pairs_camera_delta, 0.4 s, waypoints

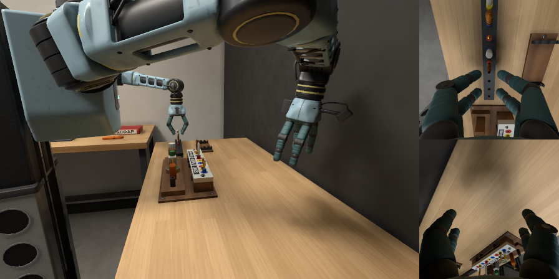R 212 32 511, -10 94 33, -64 19 -74, 110, tips 19 -63 131, 19 63 131, -19 63 131, -19 -63 131. L -159 -42 1028, 1 97 24, 99 -5 16, 26, tips 19 21 131, 19 -21 131, -19 -21 131, -19 21 131. Base. Camera 309, -1 -97 -25

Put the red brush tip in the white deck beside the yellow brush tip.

R: position x=+0 y=+0 z=+0 grip=-1 thumb thumb_x=+0 thumb_y=+1 thumb_z=+0 index index_x=+0 index_y=+0 index_z=+0 middle middle_x=+0 middle_y=+0 middle_z=+0 ring ring_x=+0 ring_y=-1 ring_z=+0 | L: position x=-1 y=+2 z=+0 rotation rx=+0.3 ry=+0.0 rz=-0.1 grip=+1 thumb thumb_x=+0 thumb_y=+0 thumb_z=+0 index index_x=+0 index_y=-1 index_z=+0 middle middle_x=+0 middle_y=+0 middle_z=+0 ring ring_x=+0 ring_y=+0 ring_z=+0
